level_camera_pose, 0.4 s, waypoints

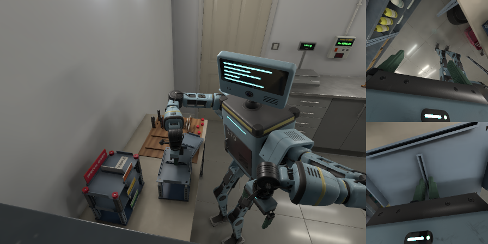R -45 855 797, 0 100 0, 12 0 99, 10. L 276 715 410, 0 100 0, -37 0 93, 110. Base. Camera 1032, 0 58 82, 100 0 0
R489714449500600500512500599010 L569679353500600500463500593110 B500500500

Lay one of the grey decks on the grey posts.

R489715449500600500512500599000
